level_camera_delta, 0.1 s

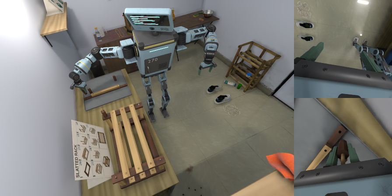R -752 993 957, 0 100 0, -97 0 25, 29. L 495 948 1070, 0 100 0, -95 0 -30, 110. Base. Camera 1084, -7 77 63, 100 9 0

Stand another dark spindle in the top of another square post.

R531469476500472500471 L500500500 B500500500
